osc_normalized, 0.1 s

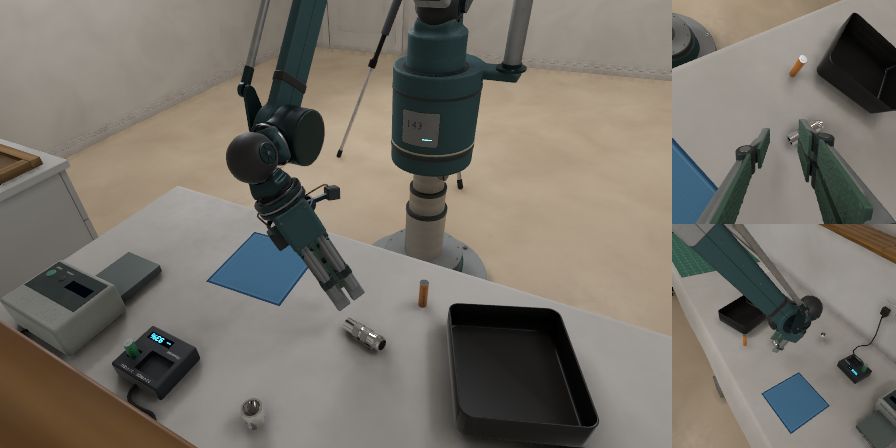R 883 119 84, -13 42 -90, 60 75 27, 48. Camera 1394 439 687, -68 -42 -60, -49 87 -6

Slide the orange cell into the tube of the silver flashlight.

[-0.098, 0.090, -0.011, 0.148, 0.164, -0.161, 0.41]
